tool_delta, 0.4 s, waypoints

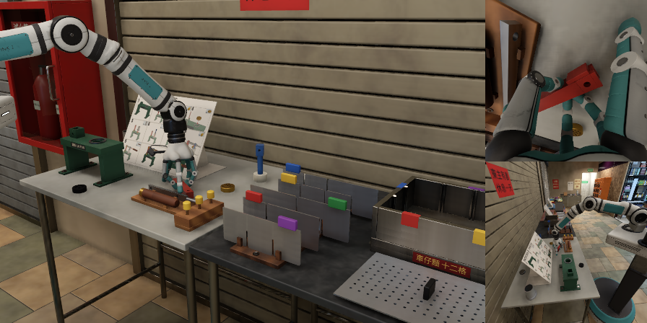R -222 596 1559, 6 99 -14, 92 0 40, 22, tips 0 -20 144, 104 -34 136, 9 16 145, -9 17 144, -103 -33 137. Base. Camera 615, -1 31 95, 100 2 0

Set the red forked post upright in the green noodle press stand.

R500500499500500500485t500521487i495501504m495483491r505483491l506502504 B500500500
